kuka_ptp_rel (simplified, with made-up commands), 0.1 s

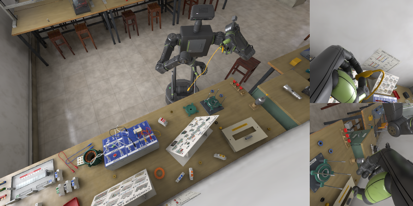R joints 75 23 -36 96 97 -91 -69, 474 -25 1155, 48 35 -81, -59 81 1, 25, tips 15 27 124, 21 67 126, 4 67 126, -12 68 121, -28 70 110. L joints 98 28 -42 110 47 -90 127, 506 48 1399, 54 -81 -24, -83 -56 0, 0, tips 18 -36 106, 19 -56 107, 6 -45 63, -10 -43 56, -22 -42 51. Torso joints 410. Base. Camera 1240 -358 2018, -51 -3 -86, 1 100 -4

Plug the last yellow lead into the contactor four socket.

R: GRIP(25.3)
